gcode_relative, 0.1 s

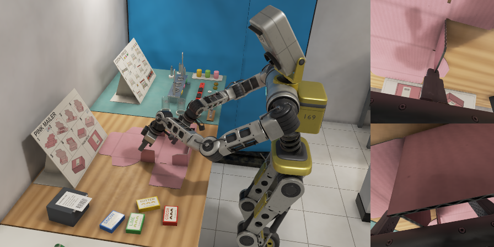R 517 -151 18, 48 0 -88, 1 100 0, 109. L 640 75 78, 52 0 -85, 0 100 0, 0. Base. Camera 235 1461 1099, 12 -84 -52, -99 -16 3

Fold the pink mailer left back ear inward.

T1 G91 G1 X0.0 Y0.0 Z0.0 A0.0 B0.0 C0.0 S110.0
T2 G91 G1 X-5.3 Y0.2 Z3.2 A-0.2 B-3.3 C0.0 S0.0
